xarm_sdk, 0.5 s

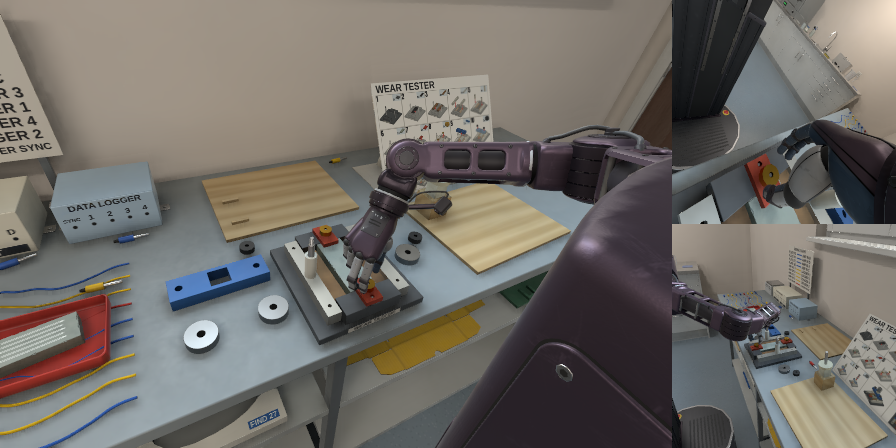R 413 -105 87, 0 0 -100, -48 88 0, 40, tips 12 13 104, 20 65 105, 5 66 105, -8 34 55, -18 33 50. Base. Camera 82 154 514, 69 -39 -61, -44 -90 7
arm.set_servo_cartesian([413.2, -105.0, 87.3, -179.8, 0.2, -151.3])
arm.set_gripper_position(424)
arm.move_thumb(12.4, 13.1, 104.4)
arm.move_index(19.8, 65.4, 105.4)
arm.move_middle(5.4, 66.3, 104.8)
arm.move_ring(-8.0, 33.6, 55.3)
arm.move_little(-18.0, 32.9, 49.6)
base.move(0.0, 0.0, 0.0)

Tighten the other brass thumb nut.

arm.set_servo_cartesian([414.9, -105.6, 77.9, -179.8, 0.0, -151.0])
arm.set_gripper_position(331)
arm.move_thumb(12.4, 18.1, 104.4)
arm.move_index(19.8, 60.4, 105.4)
arm.move_middle(5.4, 62.3, 104.8)
arm.move_little(-17.8, 32.9, 49.6)
base.move(-0.1, 0.1, 0.0)
